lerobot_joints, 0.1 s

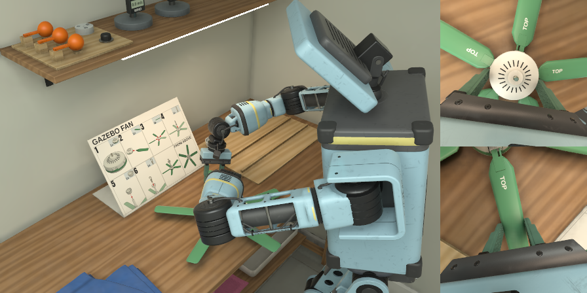R joints 68 37 -75 78 -101 67 -85, 511 -199 30, 2 30 -96, 86 49 17, 44. L joints 84 16 -107 95 -120 53 29, 415 -28 36, 17 -29 -94, -87 -49 0, 97. Torso joints 505. Base. Camera 81 1058 1098, 25 -79 -57, -95 -31 0
{"right_j1.pos": 67.9, "right_j2.pos": 37.1, "right_j3.pos": -75.3, "right_j4.pos": 77.6, "right_j5.pos": -100.8, "right_j6.pos": 67.2, "right_j7.pos": -85.3, "right_grip.pos": 40, "left_j1.pos": 83.5, "left_j2.pos": 16.1, "left_j3.pos": -106.9, "left_j4.pos": 95.2, "left_j5.pos": -119.6, "left_j6.pos": 53.1, "left_j7.pos": 29.3, "left_grip.pos": 89, "t1.pos": 504.7, "forward.pos": 0.0, "left.pos": 0.0, "turn_left.pos": 0.0}

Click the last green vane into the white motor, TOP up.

{"right_j1.pos": 67.9, "right_j2.pos": 37.1, "right_j3.pos": -75.3, "right_j4.pos": 77.9, "right_j5.pos": -100.8, "right_j6.pos": 67.2, "right_j7.pos": -85.0, "right_grip.pos": 31, "left_j1.pos": 83.5, "left_j2.pos": 16.2, "left_j3.pos": -106.9, "left_j4.pos": 95.2, "left_j5.pos": -119.4, "left_j6.pos": 53.0, "left_j7.pos": 29.2, "left_grip.pos": 80, "t1.pos": 504.7, "forward.pos": 0.0, "left.pos": 0.0, "turn_left.pos": 0.0}
